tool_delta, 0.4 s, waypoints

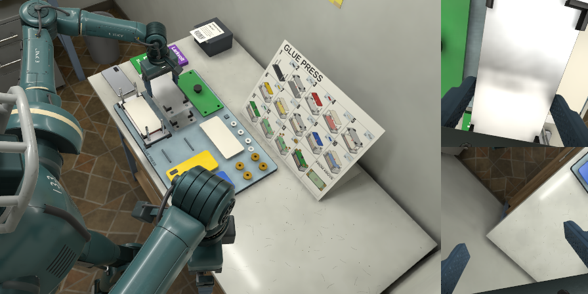R -4 617 196, 0 100 0, -7 0 100, 110. L -155 935 851, 0 100 0, -83 0 -56, 86. Base. Camera 1054, 3 84 55, 100 -4 0

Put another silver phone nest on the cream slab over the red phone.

R500500500 L501592493500500500495 B500500500
